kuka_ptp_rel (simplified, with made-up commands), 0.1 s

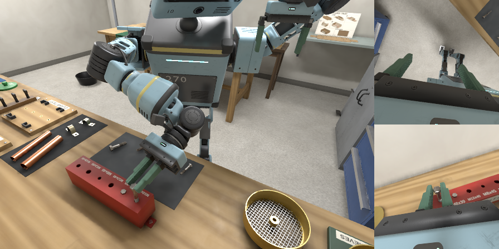R joints 131 -1 -116 75 -138 96 116, 686 -73 126, 77 -54 -34, -57 -82 2, 18. L joints 27 129 43 116 -38 99 -132, 323 287 352, 0 0 -100, 0 -100 0, 110. Torso joints 355. Base. Camera 968 60 504, -81 -5 -58, -8 100 2

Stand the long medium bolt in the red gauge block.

R: PTP_REL {A1 -0.96, A2 -0.26, A3 -0.42, A4 -0.49, A5 -0.55, A6 -0.25, A7 0.55}
R: GRIP(0.0)
